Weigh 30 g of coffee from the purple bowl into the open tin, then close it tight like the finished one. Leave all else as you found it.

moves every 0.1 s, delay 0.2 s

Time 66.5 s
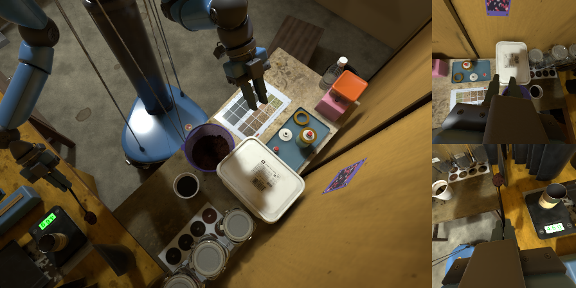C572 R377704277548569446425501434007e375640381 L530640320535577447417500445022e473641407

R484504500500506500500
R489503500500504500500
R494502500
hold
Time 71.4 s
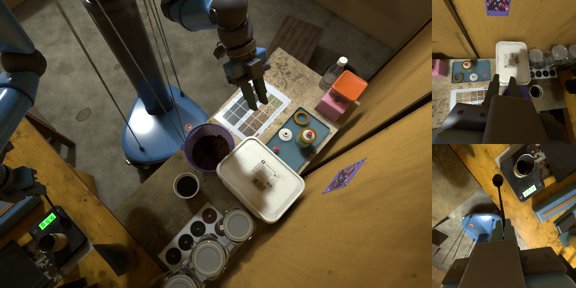C572 R380680275502600494410500456008e373639359 L530640320536577447417500445022e473641407

R554499534498484498500
R554499534498484498500
R555499532498484497500
R556499531498483497500
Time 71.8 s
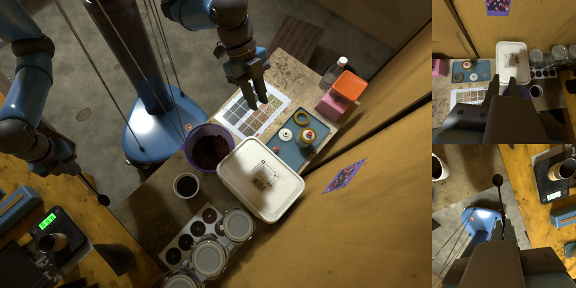C572 R403680291506599492423499436008e373641370 L530640321536577447417500445022e473641407

R557500531499483497500
R558499530499484497500
R559499528499484497500
R559500527499484497500
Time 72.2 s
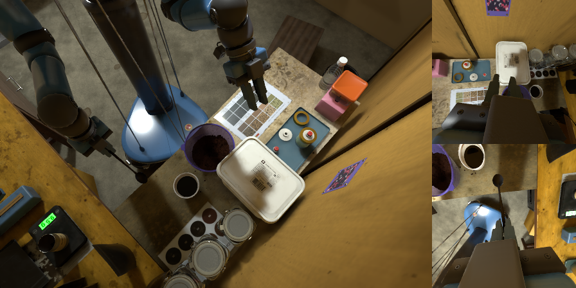C572 R428679305511599491442499419008e374641371 L530640320536577447417500445022e473641407

R556500525499485497500
R550499522500487497500
R541499518500489497500
R531499513500492497500
